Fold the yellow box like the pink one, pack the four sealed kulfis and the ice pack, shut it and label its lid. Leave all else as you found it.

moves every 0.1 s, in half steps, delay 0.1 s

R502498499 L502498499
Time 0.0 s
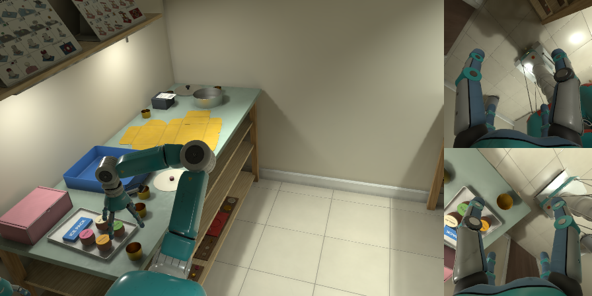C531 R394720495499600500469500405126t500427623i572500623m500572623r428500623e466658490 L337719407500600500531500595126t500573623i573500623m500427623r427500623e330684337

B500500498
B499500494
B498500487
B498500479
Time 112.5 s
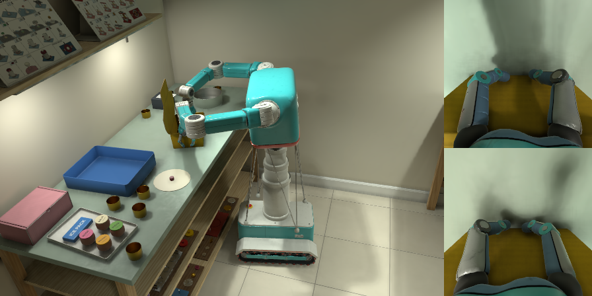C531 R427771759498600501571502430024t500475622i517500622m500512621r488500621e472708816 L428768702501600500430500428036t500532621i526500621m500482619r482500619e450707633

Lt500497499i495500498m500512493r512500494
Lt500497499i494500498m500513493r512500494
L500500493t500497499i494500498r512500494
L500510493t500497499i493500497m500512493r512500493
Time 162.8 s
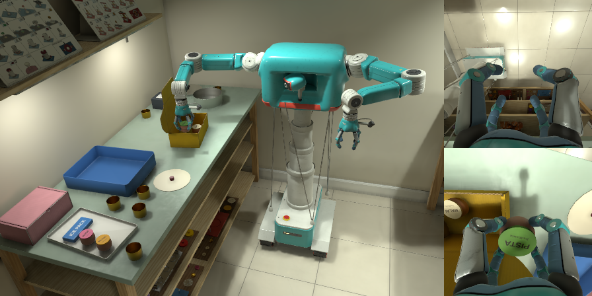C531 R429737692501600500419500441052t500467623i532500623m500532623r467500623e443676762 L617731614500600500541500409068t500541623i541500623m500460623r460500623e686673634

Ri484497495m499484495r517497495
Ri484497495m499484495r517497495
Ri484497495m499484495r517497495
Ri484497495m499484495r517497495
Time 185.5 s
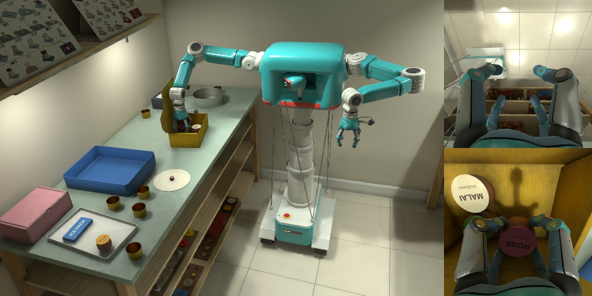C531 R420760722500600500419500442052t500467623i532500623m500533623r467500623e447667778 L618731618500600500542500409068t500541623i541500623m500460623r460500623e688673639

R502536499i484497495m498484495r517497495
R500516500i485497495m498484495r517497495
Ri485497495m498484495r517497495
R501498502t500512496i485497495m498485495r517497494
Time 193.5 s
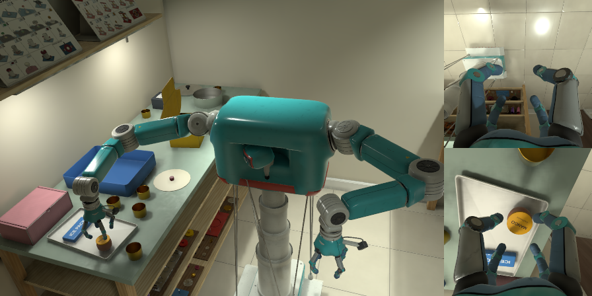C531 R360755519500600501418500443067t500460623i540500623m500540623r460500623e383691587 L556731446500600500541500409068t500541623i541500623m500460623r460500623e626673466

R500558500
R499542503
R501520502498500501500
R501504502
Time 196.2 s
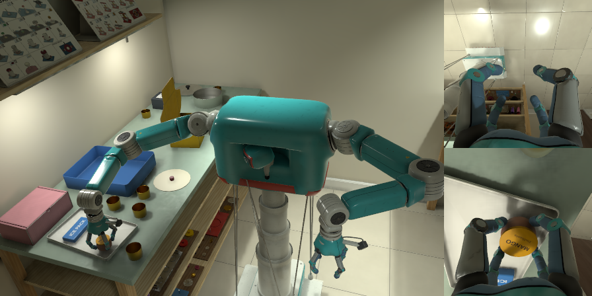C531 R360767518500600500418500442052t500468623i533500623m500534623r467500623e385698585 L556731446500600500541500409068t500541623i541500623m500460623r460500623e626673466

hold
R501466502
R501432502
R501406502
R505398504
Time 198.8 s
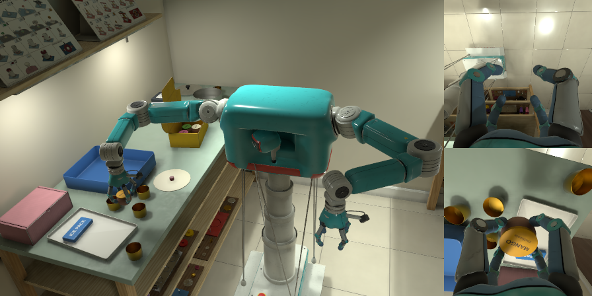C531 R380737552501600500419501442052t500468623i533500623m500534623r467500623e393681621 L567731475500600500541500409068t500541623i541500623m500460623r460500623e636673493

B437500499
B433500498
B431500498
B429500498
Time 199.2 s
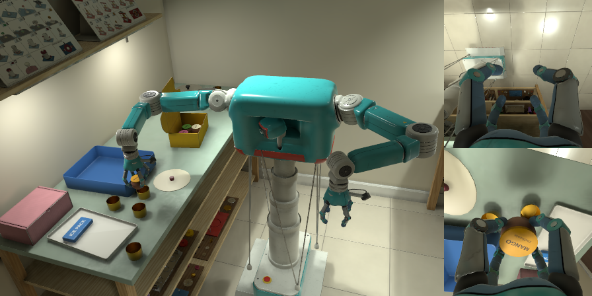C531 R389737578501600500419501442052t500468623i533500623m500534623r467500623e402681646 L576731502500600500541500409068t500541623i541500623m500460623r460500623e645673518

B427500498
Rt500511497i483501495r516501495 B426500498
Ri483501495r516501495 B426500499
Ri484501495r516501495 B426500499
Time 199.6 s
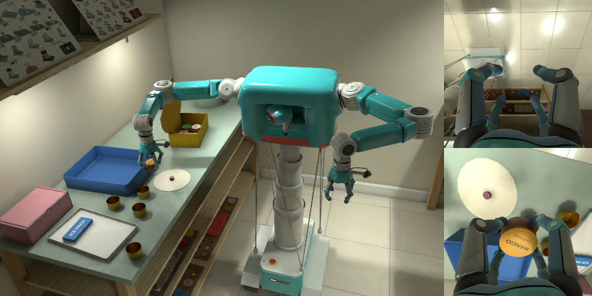C531 R400737608501600500418501442052t500468623i533500623m500534623r467500623e412681676 L586731531500600500540500408068t500541623i541500623m500460623r460500623e655673547

Ri484501495r516501495 B427500499
Ri484501495r516501495 B428500499
Ri484501495r516501495 B430500499
Ri484501495r516501495 B432501499
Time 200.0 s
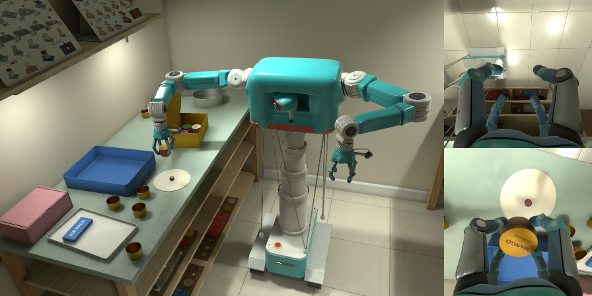C531 R411737638501600500418500442052t500468623i533500623m500533623r467500623e423681706 L597731560500600500540500408068t500541623i541500623m500460623r460500623e666673577

Ri483501495r516501495 B435501499
Ri483501495r516501495 B438500500
Ri484501495r516501495 B442500501
Ri484501495r516501495 B447500501
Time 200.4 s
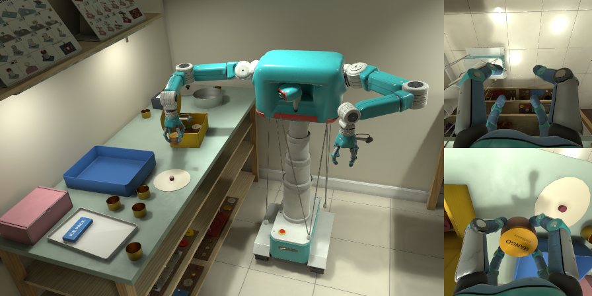C531 R420737665501600500418500443052t500468623i533500623m500533623r467500623e433681733 L606731586500600500540500408068t500541623i541500623m500460623r460500623e675673603

Ri483501495r516501495 B452500501
Ri483501495r516501495 B457500501
Ri483501495r516501495 B462500500
Ri483501495r516501495 B468500500
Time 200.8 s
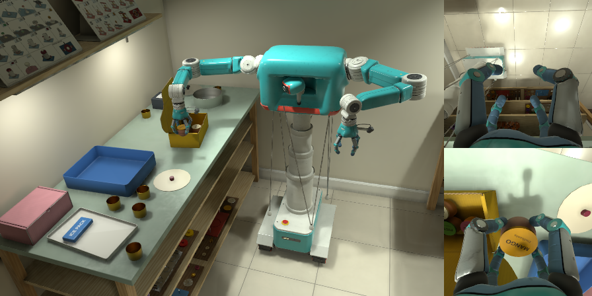C531 R427737683501600500418500443052t500468623i533500623m500533623r467500623e440681753 L613731605500600500540500408068t500541623i541500623m500460623r460500623e682673622

Ri483501495r516501495 B475500500
Ri483501495r516501495 B481500500
Ri483501495r516501495 B487500500
Ri483501495r516501495 B494500500
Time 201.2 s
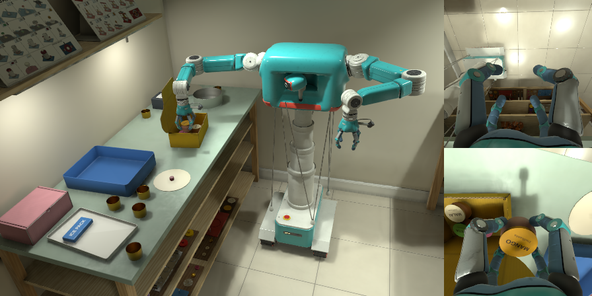C531 R430737693501600500418500443052t500468623i533500623m500533623r467500623e444681763 L616731614500600500540500408068t500541623i541500623m500460623r460500623e686673633

Ri483501495r516501495
Ri483501495r516502495
Ri483502494r516502495
Ri483502494r516502495
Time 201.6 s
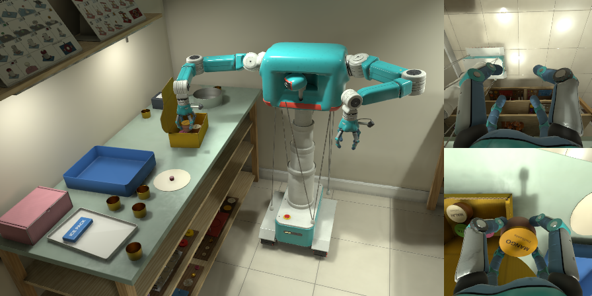C531 R431737693501600500418501443052t500468623i533500623m500533623r467500623e445681765 L616731615500600500540500408068t500541623i541500623m500460623r460500623e687673635

Ri483502495r516502495
Ri484502495r516502495
Ri484502495r516502495
Ri484502495r516502495
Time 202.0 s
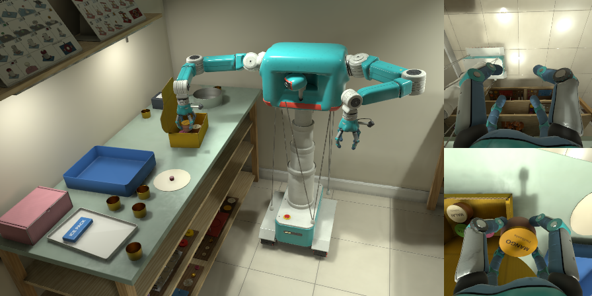C531 R431737693501600500418501443052t500468623i533500623m500533623r467500623e445681765 L616731615500600500540500408068t500541623i541500623m500460623r460500623e687673635

Ri484502495r516502495
Ri484502495r516502495
R504500521i484502495r516502495
R509502551i484502495r516502495
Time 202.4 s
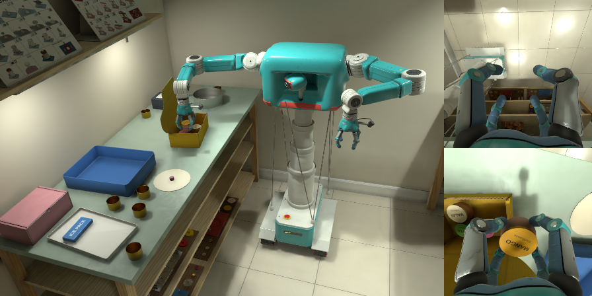C531 R431737694501600500418501443052t500468623i533500623m500534623r467500623e445681765 L616731615500600500540500408068t500541623i541500623m500460623r460500623e687673634

R512504578i484502495r516502495
R517508594i484502495r516502495
R517524589i484502495r516502495
R515542576i484502495r516502495
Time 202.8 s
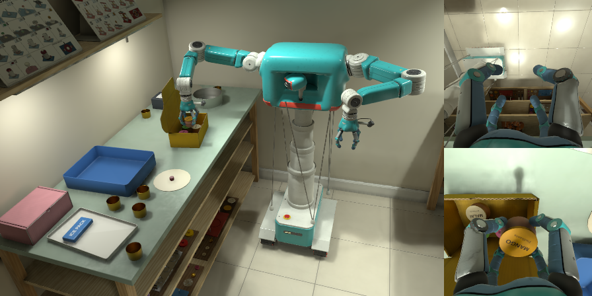C531 R433740710500600500418500442052t500468623i533500623m500533623r467500623e449666776 L616731615500600500540500408068t500541623i541500623m500460623r460500623e687673634

R509562551i484502495r516502495
R503578524i484502495r516502495
R500584507i484502495r516502495
R498578501i484502495r516502495
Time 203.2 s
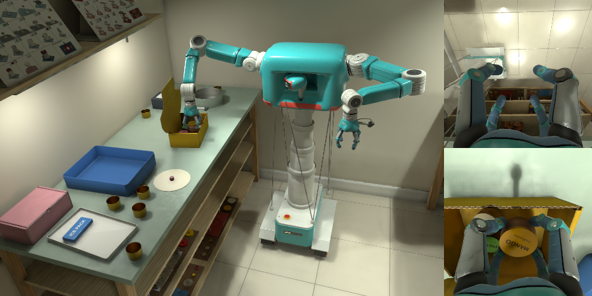C531 R435755719500600500418500442052t500468623i533500623m500533623r467500623e451659778 L616731615500600500540500408068t500541623i541500623m500460623r460500623e687673634

R500560500i484502495r516502495
R502542499i484502495r516502495
R500522500i484502495r516502495
Ri484502495r516502495
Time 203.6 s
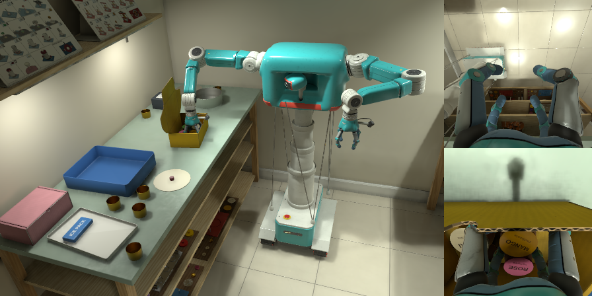C531 R435767719500600500418500442052t500468623i533500623m500533623r467500623e448675780 L616731615500600500540500408068t500541623i541500623m500460623r460500623e687673634

Ri483502494r516502495
Ri483502494r516502495
Rt500510497i485502495m500485496r514502496
Rt500504499i493501499m500493499r507501499
Rt500499500i501500500m500501500r499500500
R501498502t500498500i502500500m500502500r498500500
Rt500497500i502500500m500503500r497500500
Rt500496500i503500500m500503500r497500500
Rt500493500i506500500m500505500r495500500
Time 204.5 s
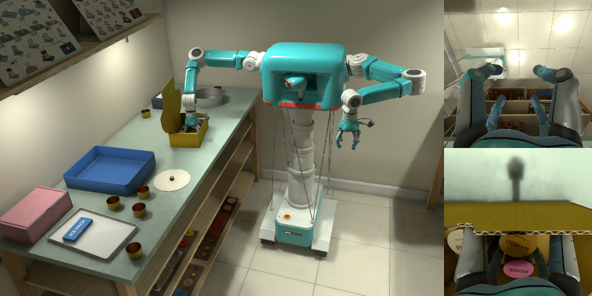C531 R435767719500600500418500442057t500466623i535500623m500536623r465500623e448676780 L616731615500600500540500408068t500541623i541500623m500460623r460500623e687673634

Rt500492500i505500500m500504500r495500500
Rt500493500
hold
Rt500497499
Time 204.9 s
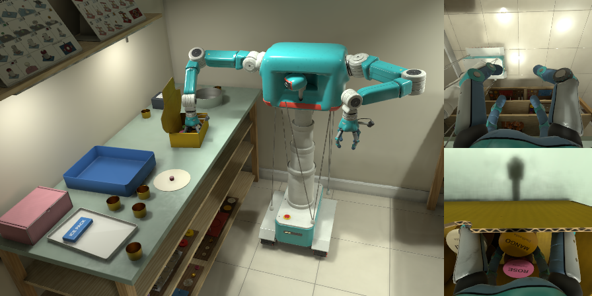C531 R435767719500600500418500442068t500459623i540500623m500540623r460500623e448676780 L616731615500600500540500408068t500541623i541500623m500460623r460500623e687673634

R501476502
R501446502
R503420501
R500404500t500502500
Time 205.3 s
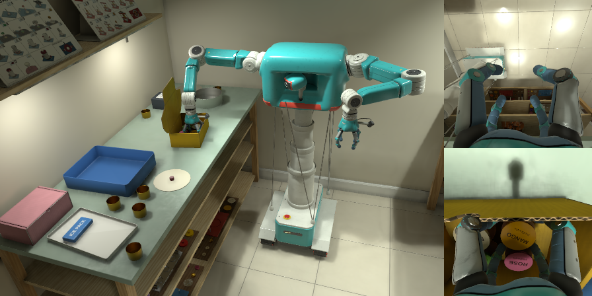C531 R435762719500600500418500442071t500456622i540500623m500540623r460500623e449671780 L616731615500600500540500408068t500541623i541500623m500460623r460500623e687673634

R483408492500506500500t500503501
R461420480501514502500
R453446478500520500500
R455470481500518500500
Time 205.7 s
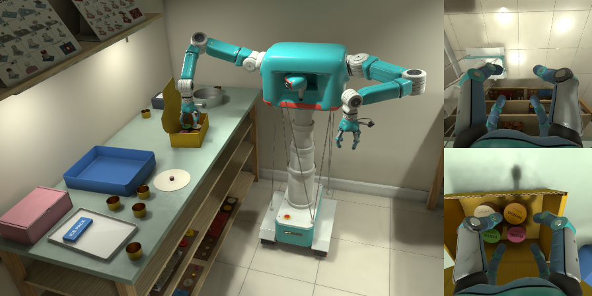C531 R431744717499600500416499446069t500459623i540500623m500540623r460500623e452655777 L617731615500600500540500408068t500541623i541500623m500460623r460500623e687673634

R471486488500512500500
R488494496
hold
R500498500
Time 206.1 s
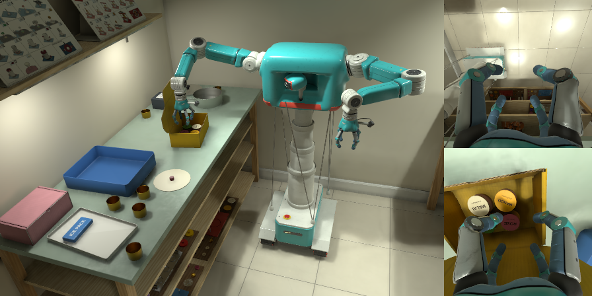C531 R425740714500600500411500455068t500459623i540500623m500540623r460500623e450661778 L616731615500600500540500408068t500541623i541500623m500460623r460500623e687673634

hold
hold
B502500500
B507500500
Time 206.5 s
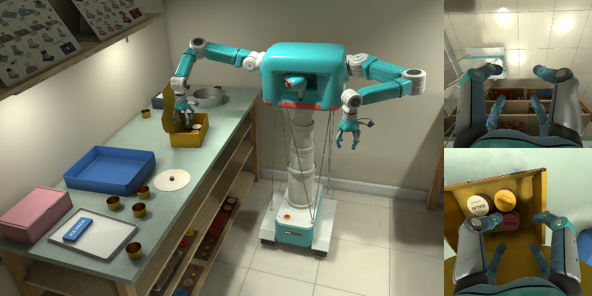C531 R425740714500600500411500454068t500459623i540500623m500540623r460500623e450662778 L616731615500600500540500408068t500541623i541500623m500460623r460500623e687673634

B513500500
B519500500
B526500500
B532500500
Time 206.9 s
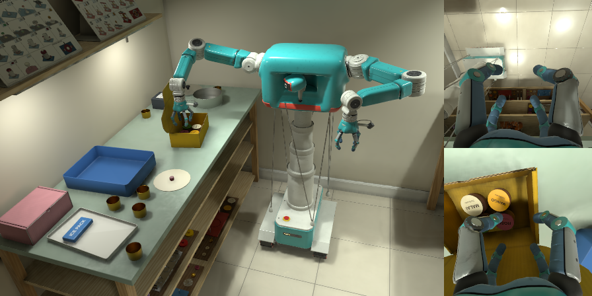C531 R423740709500600500411500454068t500459623i540500623m500540623r460500623e448661773 L615731610500600500540500408068t500541623i541500623m500460623r460500623e685673630

B537500500
B543500500
B549500500
B553500500
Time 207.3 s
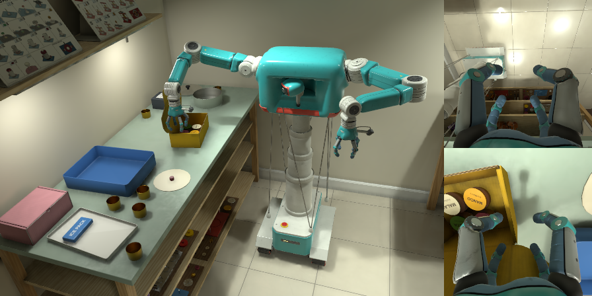C531 R417740695500600500411500454068t500459623i540500623m500540623r460500623e443661758 L609731596500600500540500408068t500541623i541500623m500460623r460500623e679673615

B558500500
B562500500
B565500500
B568500500
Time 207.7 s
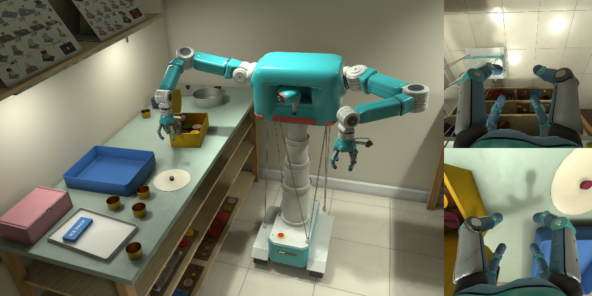C531 R409740672500600500411500454068t500459623i540500623m500540623r460500623e434661735 L601731573500600500540500408068t500541623i541500623m500460623r460500623e671673592

B570500500
B572500500
B573500500
B574500501
